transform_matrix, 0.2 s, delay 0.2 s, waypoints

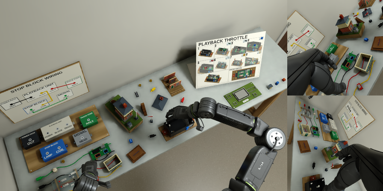R 473 -300 1111, 0 0 -100, 82 57 0, 81, tips 13 -10 103, 18 89 104, 3 90 105, -11 90 102, -24 88 86. L 535 130 1063, 0 0 -100, -85 52 0, 22, tips 13 -14 104, 13 -62 105, 5 -36 62, -8 -34 55, -18 -33 50. Base. Camera 199 154 2256, 37 -32 -87, -63 -78 2
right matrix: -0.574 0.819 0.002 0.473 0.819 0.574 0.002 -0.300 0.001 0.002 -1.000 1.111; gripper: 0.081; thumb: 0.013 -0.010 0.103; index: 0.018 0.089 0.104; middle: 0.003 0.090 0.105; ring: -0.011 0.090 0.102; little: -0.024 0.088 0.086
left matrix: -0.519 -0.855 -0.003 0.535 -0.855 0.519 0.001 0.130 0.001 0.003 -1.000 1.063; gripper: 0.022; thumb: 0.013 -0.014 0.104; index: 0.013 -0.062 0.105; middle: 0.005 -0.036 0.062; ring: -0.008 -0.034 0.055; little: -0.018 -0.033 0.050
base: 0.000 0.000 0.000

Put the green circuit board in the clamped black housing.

right matrix: -0.574 0.819 -0.005 0.472 0.819 0.574 0.005 -0.300 0.007 -0.001 -1.000 1.111
left matrix: -0.752 -0.659 0.004 0.536 -0.659 0.752 -0.002 0.130 -0.001 -0.004 -1.000 1.042; gripper: 0.023; thumb: 0.013 -0.013 0.105; index: 0.013 -0.061 0.105; middle: 0.006 -0.036 0.063; ring: -0.008 -0.033 0.056
